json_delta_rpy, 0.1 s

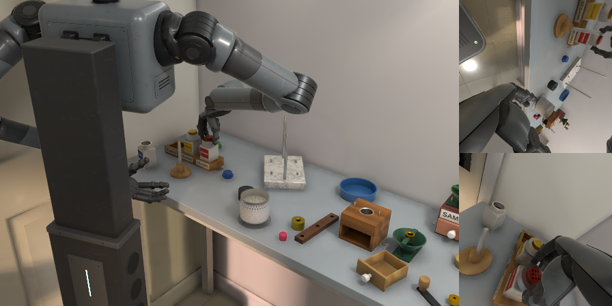R 462 -88 108, -1 0 -100, 55 83 0, 43, tips 16 15 123, 26 76 125, 6 74 125, -14 42 56. L 100 -67 143, 20 -91 35, -35 27 90, 96, tips 17 13 122, 29 -106 123, 6 -107 125, -18 -107 121. Base. Camera -967 -680 818, 84 30 -45, 34 -94 0

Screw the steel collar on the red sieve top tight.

{"right": {"rotation": {"roll": 0.1, "pitch": 0.1, "yaw": -7.6}, "grip": 0.30}}
